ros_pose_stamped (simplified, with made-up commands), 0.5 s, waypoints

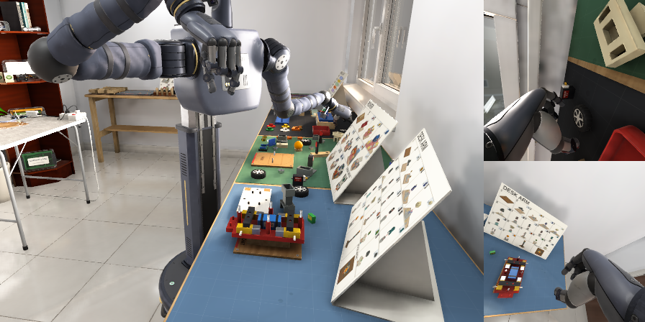R 471 -330 1143, 0 0 -100, 97 26 0, 16, tips 15 25 124, 15 69 126, 6 44 74, -10 40 66, -22 39 59. L 1 881 801, -27 58 -77, -91 -41 0, 48, tips 15 -4 124, 15 -90 126, 6 -44 74, -10 -40 66, -21 -39 60. Base. Camera 980 -721 1216, -71 62 -33, 66 75 0
right_pose: {position: {x: 0.4706, y: -0.3297, z: 1.1426}, orientation: {x: -0.608, y: -0.794, z: -0.002, w: 0.001}}
right_gripper: {position: 0.0162}
right_thumb: {thumb_x: 0.0152, thumb_y: 0.0251, thumb_z: 0.1242}
right_index: {index_x: 0.0151, index_y: 0.0688, index_z: 0.1257}
right_middle: {middle_x: 0.0064, middle_y: 0.0437, middle_z: 0.0738}
right_ring: {ring_x: -0.0101, ring_y: 0.0402, ring_z: 0.0662}
right_little: {little_x: -0.0217, little_y: 0.0395, little_z: 0.0593}
left_pose: {position: {x: 0.0014, y: 0.8807, z: 0.8011}, orientation: {x: -0.790, y: 0.510, z: 0.286, w: 0.183}}
left_gripper: {position: 0.0478}
left_thumb: {thumb_x: 0.0150, thumb_y: -0.0039, thumb_z: 0.1241}
left_index: {index_x: 0.0152, index_y: -0.0896, index_z: 0.1255}
left_middle: {middle_x: 0.0063, middle_y: -0.0438, middle_z: 0.0743}
left_ring: {ring_x: -0.0099, ring_y: -0.0401, ring_z: 0.0662}
left_little: {little_x: -0.0215, little_y: -0.0393, little_z: 0.0599}
base: {forward: 0.0000, left: 0.0000, turn_left: 0.000}

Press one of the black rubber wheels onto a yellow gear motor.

right_pose: {position: {x: 0.4703, y: -0.3298, z: 1.1421}, orientation: {x: -0.607, y: -0.795, z: 0.001, w: 0.001}}
right_gripper: {position: 0.0167}
right_thumb: {thumb_x: 0.0152, thumb_y: 0.0252, thumb_z: 0.1242}
right_index: {index_x: 0.0149, index_y: 0.0685, index_z: 0.1257}
right_middle: {middle_x: 0.0064, middle_y: 0.0438, middle_z: 0.0740}
right_little: {little_x: -0.0214, little_y: 0.0395, little_z: 0.0594}
left_pose: {position: {x: 0.0002, y: 0.8811, z: 0.7974}, orientation: {x: -0.790, y: 0.509, z: 0.288, w: 0.185}}
left_thumb: {thumb_x: 0.0150, thumb_y: -0.0037, thumb_z: 0.1240}
left_index: {index_x: 0.0152, index_y: -0.0894, index_z: 0.1254}
left_middle: {middle_x: 0.0063, middle_y: -0.0438, middle_z: 0.0746}
left_ring: {ring_x: -0.0099, ring_y: -0.0401, ring_z: 0.0665}
left_little: {little_x: -0.0211, little_y: -0.0393, little_z: 0.0601}
base: {forward: 0.0011, left: 0.0000, turn_left: -0.001}
